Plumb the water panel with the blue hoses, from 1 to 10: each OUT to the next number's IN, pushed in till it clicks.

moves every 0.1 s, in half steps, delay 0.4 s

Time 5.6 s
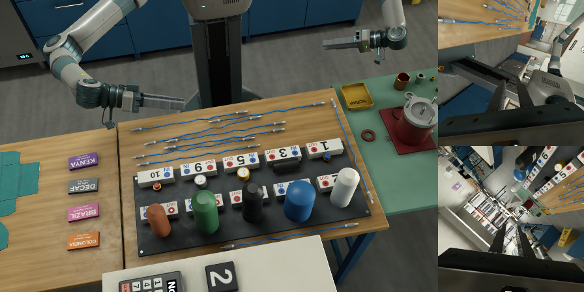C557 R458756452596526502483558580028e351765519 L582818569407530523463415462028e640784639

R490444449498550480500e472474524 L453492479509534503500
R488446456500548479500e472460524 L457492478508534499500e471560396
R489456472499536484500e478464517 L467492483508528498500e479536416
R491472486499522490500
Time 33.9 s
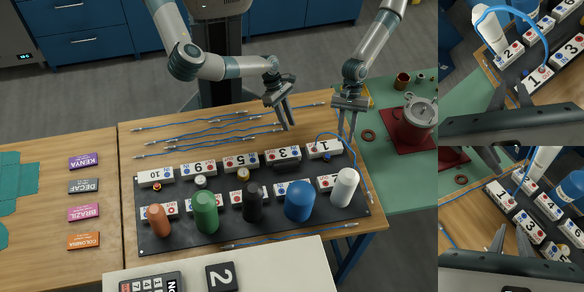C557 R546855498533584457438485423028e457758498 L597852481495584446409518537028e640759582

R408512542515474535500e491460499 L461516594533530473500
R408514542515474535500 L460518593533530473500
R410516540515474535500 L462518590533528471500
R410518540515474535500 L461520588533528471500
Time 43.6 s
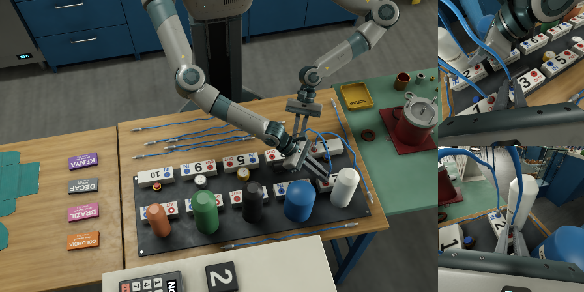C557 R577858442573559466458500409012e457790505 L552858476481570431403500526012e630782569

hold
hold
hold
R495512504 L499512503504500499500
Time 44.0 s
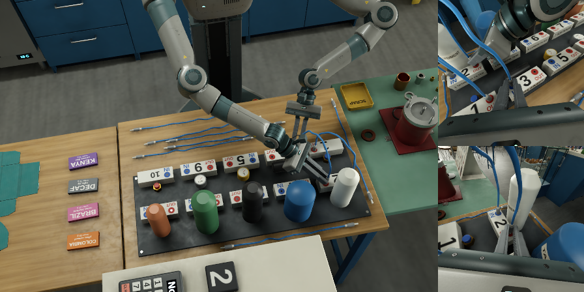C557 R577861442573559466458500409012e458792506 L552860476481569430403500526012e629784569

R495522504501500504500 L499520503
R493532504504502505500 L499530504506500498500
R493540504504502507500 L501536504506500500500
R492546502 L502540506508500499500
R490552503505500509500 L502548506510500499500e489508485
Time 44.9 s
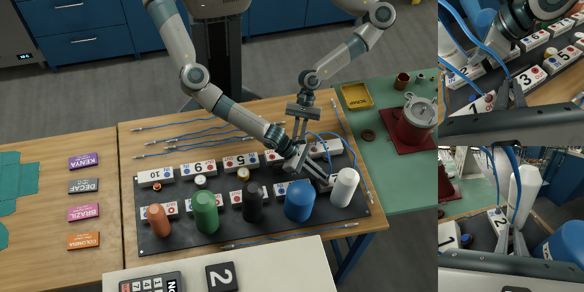C557 R577862442573559465457500410012e461794509 L552863476481569430403500526012e629785569

R492532502506500511500e506494500 L502532506510500499500
R493514504504500507500e494484487 L499512504506500498500
R495502504502500506500 L499500503504500499500
R496492506501500504500 L496492501502502499500
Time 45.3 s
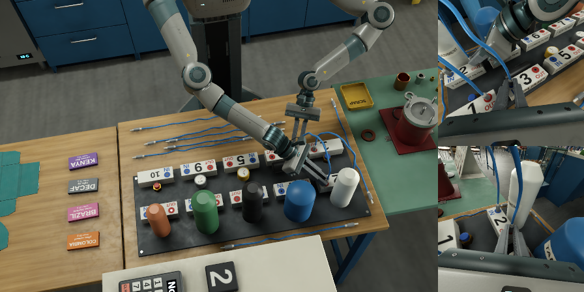C557 R577864442573558465457500410012e463797511 L552864476482569430403500526013e628786569

R496490506 L496490501
R496488506501500502500
L496490501499500498500
hold
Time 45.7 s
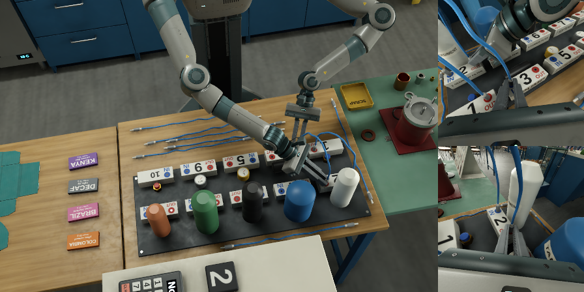C557 R577864442573558466457500410012e461795509 L552864476481569430403500526013e628786569

hold
hold
R496488506500500500516 L496490501498500501516
hold
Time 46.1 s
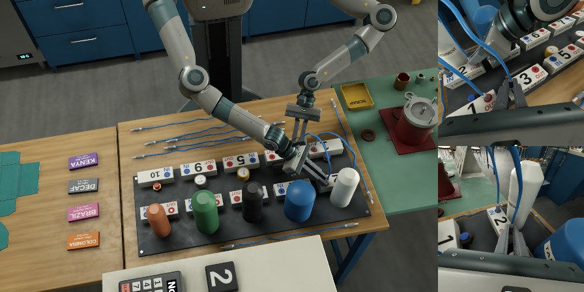C557 R577864442573559466457500409012e459794507 L552864476481570431403500526013e629786569

hold
hold
R494500506 L501500504
R479488513 L503488516
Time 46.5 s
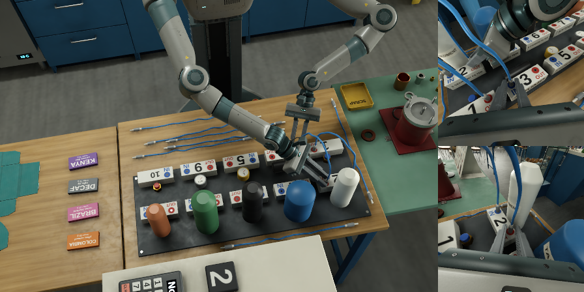C557 R577863442573559466458500409028e459793507 L552862476481569430403500526029e629785569

R459470522 L503474530
R430452531499498503500 L501458550503504495500
R403440539500496506500e375464450 L497452562508508491500
R381438542502492518500e372440449 L489458562514514485500
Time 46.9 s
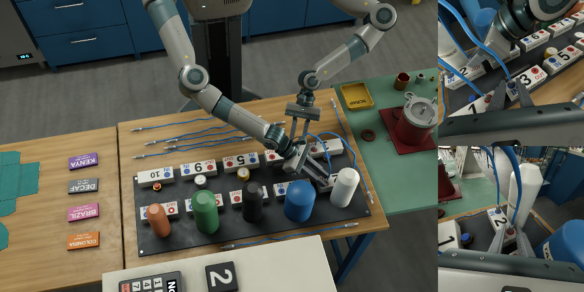C557 R577863442573560466458500409028e459793507 L552863476481569430403500526029e629785569

R367444545503488528500e383414451 L479470559521520481500
R359454545504484539500e399400459 L473482553524524476500
R353462545505482542500e409392466 L466490551527526474500
R350470548506482544500e416396474 L461496548529526472500
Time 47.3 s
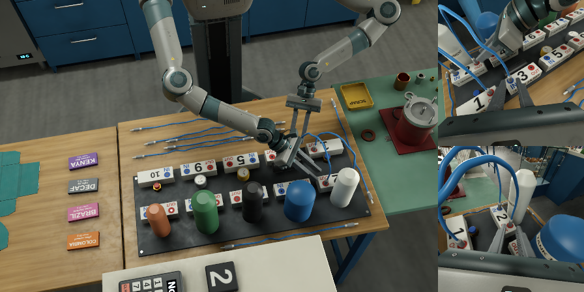C557 R567856446572561466458499409028e445790501 L552856483481571432404502528029e632782572

R346474550506482544500e419404482 L456498548529526472500e462454420
R344480552505482542500e421416490 L454502546527526472500e455460418
R344484552505482541500e421422496 L451504545527526472500
R343492555505484541500 L447506544527524474500
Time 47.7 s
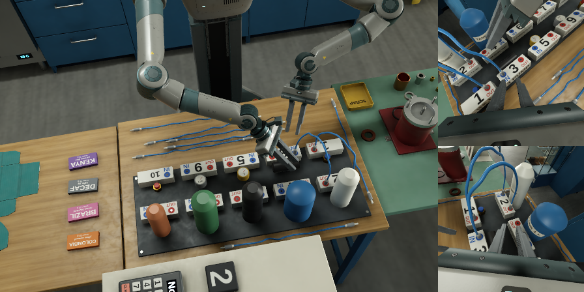C557 R545848453561574472466493406028e427776494 L548854492483581444409509541029e632774568

R344496557505484541500 L445508545527524474500
R344500558505484541500 L445510545527524474500
R344506558506484538500 L445512543525524473500
R347510560506484538500 L442514542525524473500
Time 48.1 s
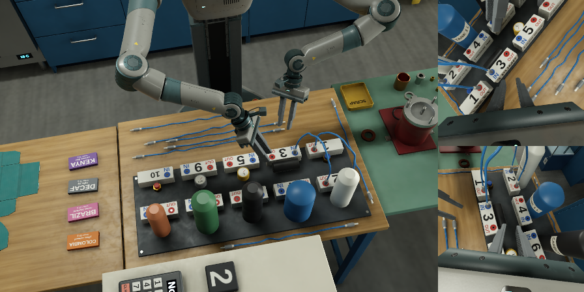C557 R521845460545587478476488404028e413761492 L541854499489590459418516555029e625767556

R347514560506484538500e447460513 L441514540525524473500
R349518561504486539500e452462513 L439516540526524475500e398488419
R349522561504486539500e456468512 L439516540526524475500e396494424
R350526563505486541500e458478513 L441516538526524475500e389498431
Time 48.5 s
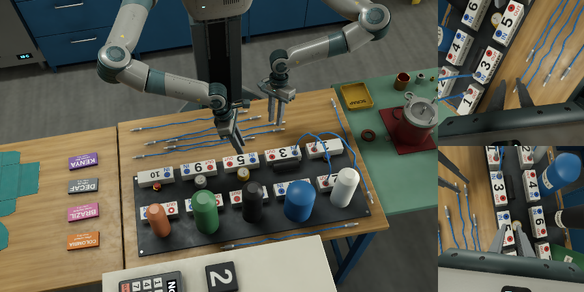C557 R497845469528594483487486402028e401753494 L533856506498596473429518568029e614764542

R350530563505484541500e462486512 L443518537526524475500e385504436
R352536562505484541500e468490510 L444518535526524475500
R354538562505484542500 L446518534525524473500
R356542561506484544500e477522507 L448518534527524472500
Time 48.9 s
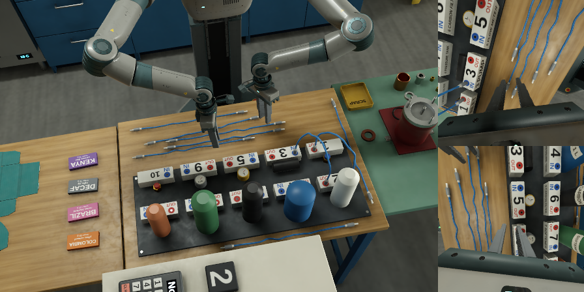C557 R474848478510599486497486401028e391747496 L523859512509598485441517579029e598763530

R360546562504482545500 L449520531527526472500
R367548557504482545500 L453518530527526474500
R380546551504482545500e481574506 L458516526526524475500e424516480
R395544546503484541500e478592511 L465516522522522478500e400524484
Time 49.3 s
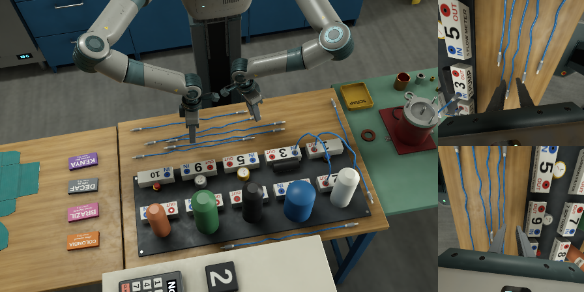C557 R451854488490599488508489401028e385745498 L515862517523597497454513588029e580763520

R414542538503488535500e478586511 L470518518519518479500
R436538529502492525500e490560507 L476520516514514485500
R456530519501494516500e497540505 L483518514
R475520512 L492514509505504496500
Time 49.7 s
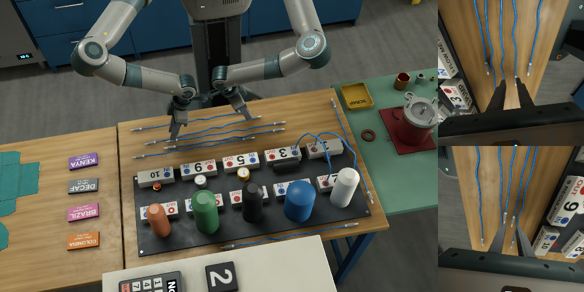C557 R430862497467594489520495402028e382751499 L507865521537593507468505595029e561767515

L497508505501502497500
hold
hold
R501498502
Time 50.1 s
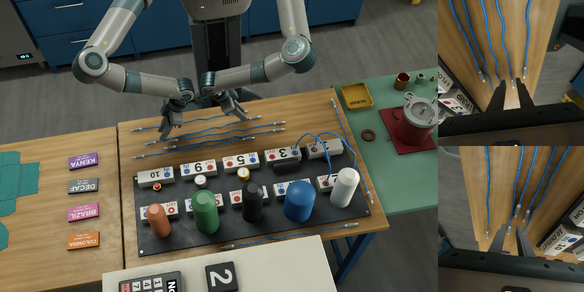C557 R420868501456589488525499403028e379762501 L503868524545589511476500597029e549770514

hold
hold
hold
hold
